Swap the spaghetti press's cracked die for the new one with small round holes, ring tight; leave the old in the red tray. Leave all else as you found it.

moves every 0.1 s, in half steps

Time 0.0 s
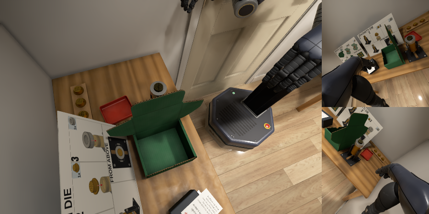C565 R540599400500600500419500442096t515488623i521606624m504606625r487607622l472604602e593615428 L579583316500600500581500559096t515512623i521394624m504394625r487393622l472396602e637586370

R503498499 L503498499
B503500501
B509499504
B519498508
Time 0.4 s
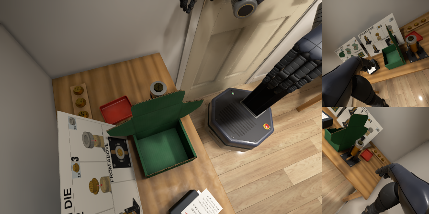C565 R538599398500600500419500441096t515488623i521606624m504606625r487607622l472604602e591615427 L578583315500600500581500559096t515512623i521394624m504394625r487393622l472396602e636586369

B528497512
B536497516
B543496519
L502502497 B548496521
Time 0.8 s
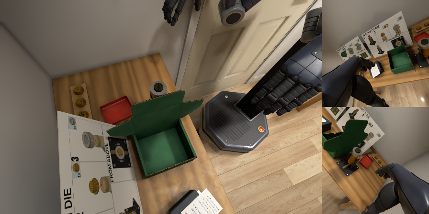C565 R522599381500600500423500437096t515488623i521606624m504606625r487607622l472604602e576615414 L566583300500600500577500563096t515512623i521394624m504394625r487393622l472396602e623586359

B551496522
B553496523
B553495523
B552495523
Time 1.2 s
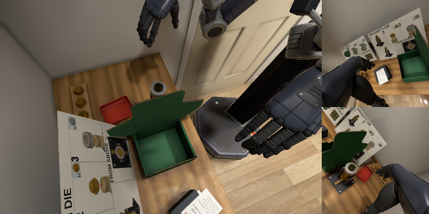C565 R503599357500600500427500431096t515488623i521606624m504606625r487607622l472604602e555615395 L553584279500600500573500569096t515512623i521394624m504394625r487393622l472396602e606586343

B549496522
B544497519
B538497516
B530497514
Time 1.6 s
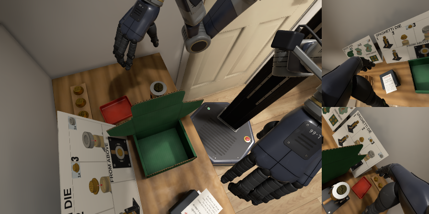C565 R489599337501600500431501427096t515488623i521606624m504606625r487607622l472604602e538615377 L543584262500600500569499573096t515512623i521394624m504394625r487393622l472396602e592586328

B522497510
B513498506
hold
hold
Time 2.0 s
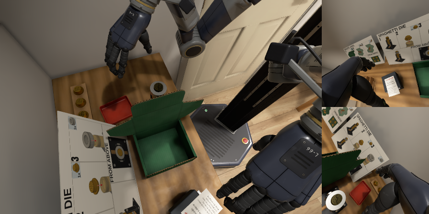C565 R486599332501600500433500426096t515488623i521606624m504606625r487607622l472604602e533615370 L541584258500600500567499574096t515512623i521394624m504394625r487393622l472396602e588586323

hold
hold
hold
hold
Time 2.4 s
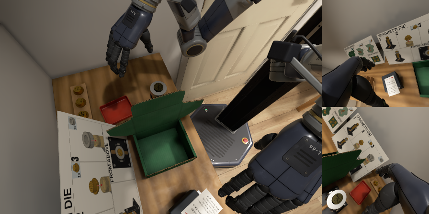C565 R486599332500600500432500426096t515488623i521606624m504606625r487607622l472604602e533615371 L542584258500600500567500574096t515512623i521394624m504394625r487393622l472396602e588586323

hold
hold
hold
hold
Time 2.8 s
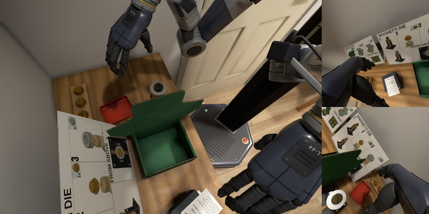C565 R486599332500600500433500426096t515488623i521606624m504606625r487607622l472604602e533615371 L542583258500600500567500574096t515512623i521394624m504394625r487393622l472396602e588586323

hold
Rr500497501
Ri501500500m501500500r500476499l501488505
Ri502500500m502500500r501442481l505457504
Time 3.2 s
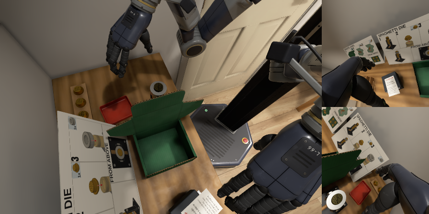C565 R486599332500600500432500426096t515488623i522605624m504606625r487592622l472598605e533615371 L541584258500600500567500574096t515512623i521394624m504394625r487393622l472396602e588586323

Rr502439455l507437481
Ri502500500r503460449l506449455
Rr502488463l502477457
Rl500498476
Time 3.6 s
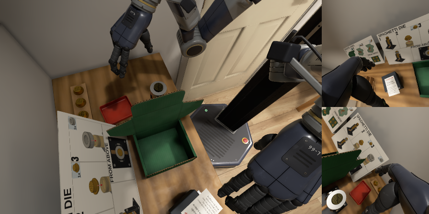C565 R486599332500600500432500426096t515488623i524605624m506606625r490540570l478539565e533615371 L542584258500600500567500574096t515512623i521394624m504394625r487393622l472396602e588586323

Rl501500495
R503500500500502500500t500505501i500491501m500494500r500500498l501500496
R506502500500506500500t500512501i500487501m500488500
R511506500500512500500t500508501i500493500m500488500
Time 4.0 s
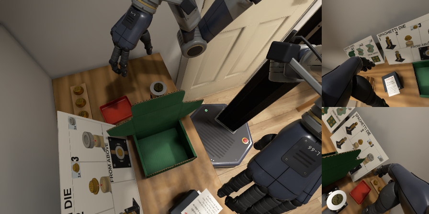C565 R487600332501600500430500429086t515496624i524595626m506598625r490540567l479539560e533615370 L541584258500600500567500574096t515512623i521394624m504394625r487393622l472396602e588586323

R517510499500524500500t500506500i500496500m500495500
R521516498500532500500
R521518498501534501500t500508501i500495501m500498500r500501499l500500499
R521518498501536501500t500502500i500499500m500499500
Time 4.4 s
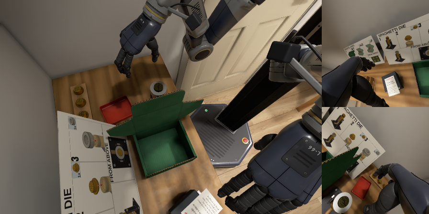C565 R490603332500600500415500447077t515501625i524592626m506594625r490540566l479539560e539618369 L542584258500600500567500574096t515512623i521394624m504394625r487393622l472396602e588586323

R521520498500538500500t500508501i500497500m500496500l500500499
R521520498500536500500t500499500i500502500m501500500l500500501
R521520498501536501500i500501500m500499500r500500501
R521520498501536501500
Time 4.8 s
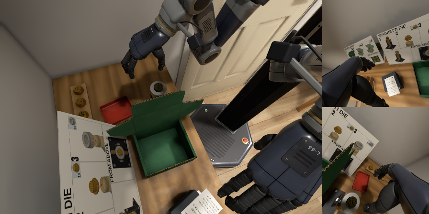C565 R494608331500600500403500474075t515502625i524593626m506593625r490541566l479539560e547622368 L541584258500600500567500574096t515512623i521394624m504394625r487393622l472396602e588586323

R523520496500536500500
R521520498500536500500l500500499
R521518498500536500500
R523520499500536500500
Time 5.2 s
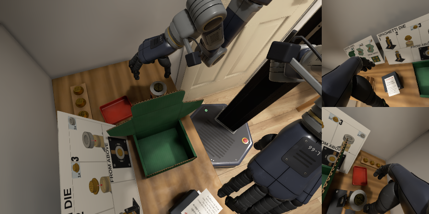C565 R499613331500600500400500502076t515502625i524593626m506593625r490541566l478539559e552623367 L542584258500600500567500574096t515512623i521394624m504394625r487393622l472396602e588586323

R521520498500536500500e530506479
R521520498500536500500e543506463
R523518496500536500500e545504460
R520516497503532500500e543502466
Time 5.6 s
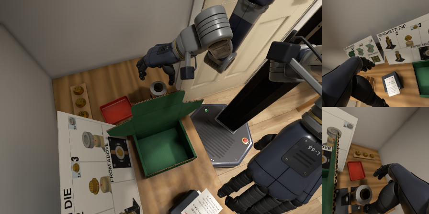C565 R503617330500600500404500530076t515502625i524593626m506593625r490541566l478539559e561625361 L542584258500600500567500574096t515512623i521394624m504394625r487393622l472396602e588586323

R514512500503522500500e530500476
R510508501500512500500e518500487
R506502500
hold
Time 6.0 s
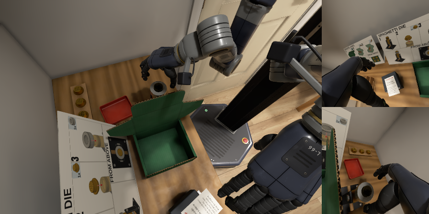C565 R504619330500600500407500537076t515502625i524593626m506593625r490541566l478539559e566625358 L542584258500600500567500574096t515512623i521394624m504394625r487393622l472396602e588586323

hold
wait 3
R506498500
hold
hold
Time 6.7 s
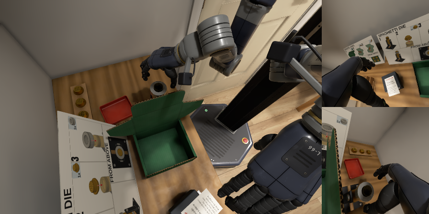C565 R504619330500600500407500537076t515502625i524593626m506593625r490541566l478539559e565625358 L542584258500600500567500574096t515512623i521394624m504394625r487393622l472396602e588586323

R503514500
R501530501
R501544501
R501552501t500502500i500497500m500496500
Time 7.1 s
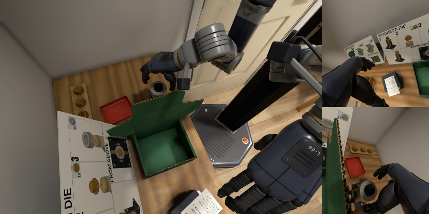C565 R504625330500600500407500537076t515502625i524593626m506593625r490541566l478539559e569626363 L542584258500600500567500574096t515512623i521394624m504394625r487393622l472396602e588586323

R503544500t500510500i500489500m500488500
R503528500
R503512500t500509500i500490500m500488500
Rt500509500i500490500m500495500
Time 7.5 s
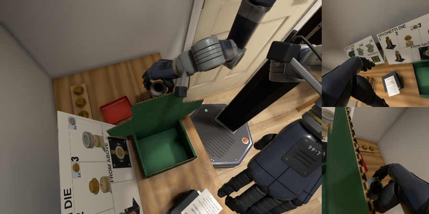C565 R504632330500600500407500537056t515511625i524582626m506582625r490541566l478539559e572626368 L542584258500600500567500574096t515512623i521394624m504394625r487393622l472396602e588586323

Rt500509500i500501500m501500500
Rt501509499i499496499m500494498r500500498
R506500500500498500500t502522496i499489498m500488497r500500497l501500497
R503500500500488500500t502531492i498481497m500482495
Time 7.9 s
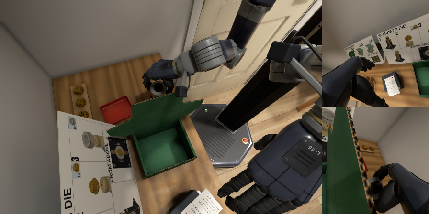C565 R504632330500600500407500535052t515514625i524581625m506581625r490541564l479539558e572627368 L542584258500600500567500574096t515512623i521394624m504394625r487393622l472396602e588586323

R503498500500476500500r500500497
R503498500500468500500t501533492i498479497m500480495r500500497l501501498
R503498497500462500500t499533491l501501498
R503498497499456501500t496533491r500500497l500500498
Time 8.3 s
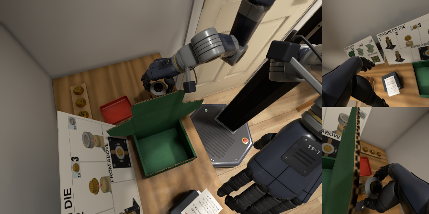C565 R504632331500600500401500512050t520514625i522580625m505578625r490541561l479540555e574627372 L541583259500600500567500574096t515512623i521394624m504394625r487393622l472396602e588586323

R504498496499450501500r500500497l500500498
R504498496500434500500
R506498497500420500500t496532492i500481497m501483496r500501497l500501498
R506498500500428500500t498531493i500483497m501484496l500501498
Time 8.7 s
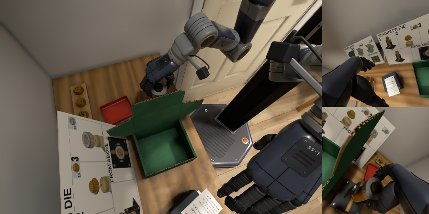C565 R504632330500600500407500462051t514514624i524579625m506579625r491541558l479540553e579626377 L541584258500600500567500574096t515512623i521394624m504394625r487393622l472396602e588586323

R506498500499446501500t500530494
R506498500499470501500t502528494i499485498m500484496r499501499l500501499
Rt503527495i498487498m500485496r499501499
Rt504526495l500501499
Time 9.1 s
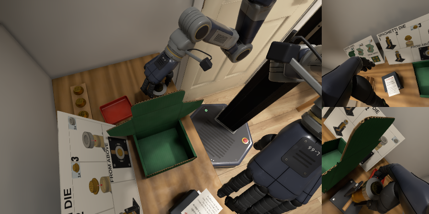C565 R504632330499600500416499446051t512513624i524579625m507579625r490542556l478542551e580626376 L541584258500600500567500574096t515512623i521394624m504394625r487393622l472396602e588586323

Rt504525495r500501499
R500498503t503519498i499490499m499489498
R476498508501500499500t501507500i500497500m500496500
R448498512t499500500i500501500m500501500r500499501l500500501
R431498498t496501499i500504500m500505500
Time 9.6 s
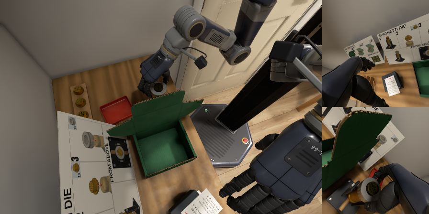C565 R499632332500600501416501445055t513507625i524577625m506576625r490542556l478542551e576627372 L542583258500600500567500574096t515512623i521394624m504394625r487393622l472396602e588586323

R434498471t499503499i500507500m500508500
R459498448t503502500i500506500m500506500
R489496435t508495501i500511500m500511500r500499502l500499501
R524494440t511493502i500507500m500508500r500499506l501498504
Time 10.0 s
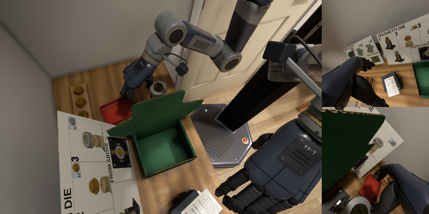C565 R488632323500600500416500445060t503510623i524586626m507585625r490541557l478542552e567626363 L541584258501600500567499574096t515512623i521394624m504394625r487393622l472396602e588586323

R551496454t514490502m500505500
R566500488t515485501l501498504
R564502522t511482499r500500502l501498503
R538500547t503484498r500500502
